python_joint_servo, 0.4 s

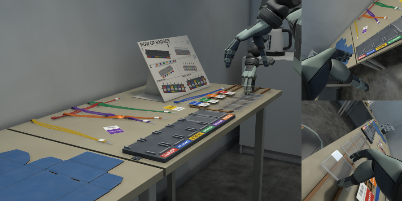R joints 153 43 -36 136 -18 -15 -119, 278 -283 34, -1 0 -100, 34 94 0, 69, tips 13 -2 105, 20 80 106, 5 80 105, -9 34 56. L joints 154 2 -86 121 -71 -21 -35, 327 457 270, 0 0 -100, -100 0 0, 81, tips 13 10 103, 18 -89 104, 3 -90 105, -11 -90 102. Torso joints 665. Base. Camera 370 1518 427, 20 -95 -24, -98 -20 -2
right.servo_j([2.673, 0.752, -0.628, 2.380, -0.322, -0.269, -2.069])
right.gripper.move(0.069)
right.move_thumb(0.013, -0.002, 0.105)
right.move_index(0.020, 0.080, 0.106)
right.move_middle(0.005, 0.080, 0.105)
right.move_ring(-0.009, 0.034, 0.056)
left.servo_j([2.695, 0.040, -1.496, 2.104, -1.237, -0.362, -0.615])
left.gripper.move(0.081)
left.move_thumb(0.013, 0.010, 0.103)
left.move_index(0.018, -0.089, 0.104)
left.move_middle(0.003, -0.090, 0.105)
left.move_ring(-0.011, -0.090, 0.102)
torso.move(0.665)
base.move(0.000, 0.000, 0.000)

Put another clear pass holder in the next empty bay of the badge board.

right.servo_j([2.623, 0.765, -0.619, 2.363, -0.342, -0.252, -2.088])
right.move_middle(0.005, 0.080, 0.106)
right.move_ring(-0.009, 0.034, 0.055)
left.servo_j([2.696, 0.040, -1.497, 2.103, -1.238, -0.363, -0.614])
